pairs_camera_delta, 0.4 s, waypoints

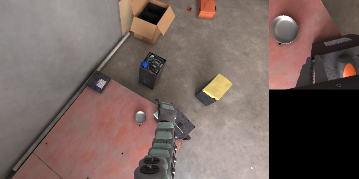R 196 213 1098, 0 37 93, 79 -57 22, 7. Base. Head -26 69. Camera 1298, 0 -36 -93

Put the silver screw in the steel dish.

position x=+0 y=-1 z=-3 grip=-2
